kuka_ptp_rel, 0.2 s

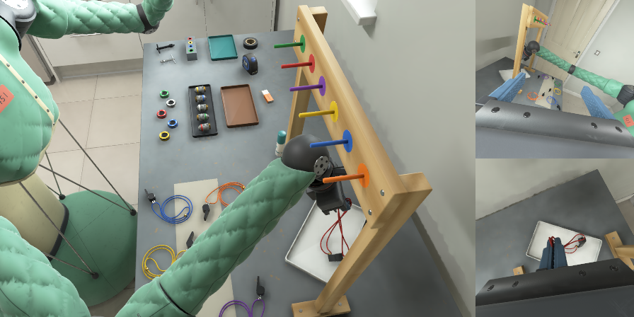R joints 67 41 -57 92 -131 82 43, 972 -271 158, 55 -1 -83, -2 -100 0, 2. L joints 43 48 -10 126 -67 62 -8, 618 190 440, 18 -97 -16, -96 -20 18, 110. Torso joints 579. Camera 730 -652 833, 0 61 -79, 100 -1 -1

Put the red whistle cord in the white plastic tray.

R: PTP_REL {A1 0.10, A2 -3.33, A3 -1.15, A4 -3.05, A5 -0.99, A6 -0.08, A7 0.40}
R: GRIP(0.3)
L: PTP_REL {A1 -0.02, A2 0.04, A3 0.05, A4 0.06, A5 0.01, A6 -0.02, A7 0.03}
